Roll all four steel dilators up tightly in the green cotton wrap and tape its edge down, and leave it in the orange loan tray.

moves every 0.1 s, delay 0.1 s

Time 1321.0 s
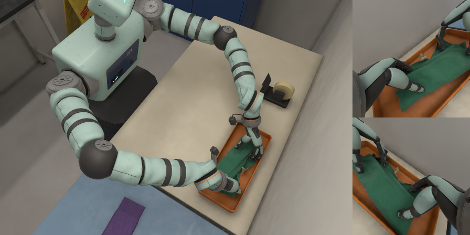C558 R544715319497592539589520459053t513503604i518561605m503576606e457639308 L564714348465593485426483565052t517484608i519428606m504412606e547666443

hold
hold
hold
Rt500505500
Rt501514500
Rt500511501
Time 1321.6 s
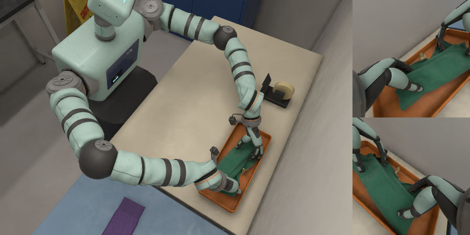C558 R544715319497592539589520459051t513505604i518561605m503576605e457639308 L563714348465592485426483565049t516482608i519427606m504412606e547666443

Rt500510501
Rt501509500
Rt501509500
Rt501510500
Rt501509500
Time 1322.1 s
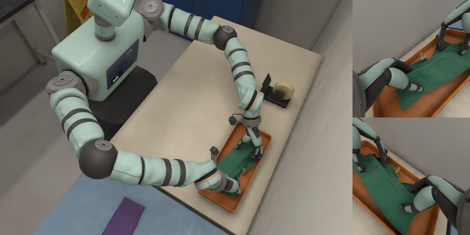C558 R544715319497592539589520459037t515520605i518562605m503577605e457639308 L563714348465592485426483565049t516481608i519427606m504412606e547666443

Rt501510499i500499500
Rt500511499i501498500
Ri501497500
Ri501496500
Ri500494500
